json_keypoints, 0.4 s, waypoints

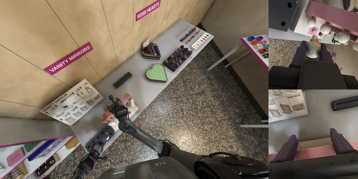R 412 131 279, 51 35 -78, 56 -83 0, 80. L 169 227 165, 63 -47 -62, 54 -31 79, 35. Base. Head -10 68. Camera 216 -10 987, 37 -6 -93, -17 -98 0
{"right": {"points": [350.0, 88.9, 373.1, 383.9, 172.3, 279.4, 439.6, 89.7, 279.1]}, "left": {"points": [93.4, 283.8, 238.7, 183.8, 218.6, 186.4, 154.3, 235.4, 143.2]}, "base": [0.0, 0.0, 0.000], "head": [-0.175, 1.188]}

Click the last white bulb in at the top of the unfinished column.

{"right": {"points": [345.2, 86.6, 369.2, 378.5, 169.0, 274.7, 434.6, 87.6, 275.1]}, "left": {"points": [90.1, 193.0, 260.1, 207.0, 161.4, 244.2, 195.1, 172.0, 201.3]}, "base": [-0.2, -0.4, 0.000], "head": [-0.173, 1.187]}
